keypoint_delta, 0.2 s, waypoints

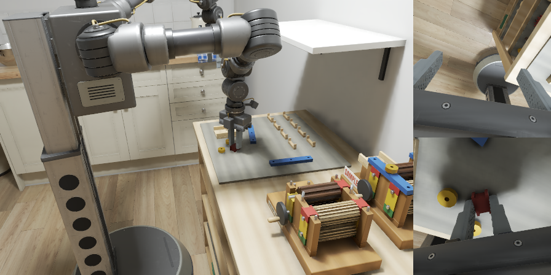R 78 541 985, 0 100 0, 72 0 -70, 23. L 19 355 1443, 0 100 0, 32 0 -95, 110. Base. Camera 575, -2 46 89, 100 5 0

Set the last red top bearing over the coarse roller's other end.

R501487497515500484483500516 L500500500 B500500500
